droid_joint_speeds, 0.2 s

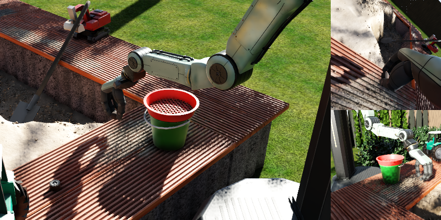R joints 47 20 63 0 -49 0, 511 -437 65, -4 5 -100, 68 -73 -6, 23, tips 19 35 148, 27 78 150, 5 77 150, -16 73 146. Torso joints 375. Camera 473 963 886, -9 -86 -50, -100 7 4

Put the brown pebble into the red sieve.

[0.00, -0.15, 0.86, -0.02, -0.72, 0.08, 0.92, 0.005, 0.014, -0.003, 0.000, 0.000, 0.000, 0.000, 0.000, 0.000, 0.000, 0.000, 0.000, 0.000]
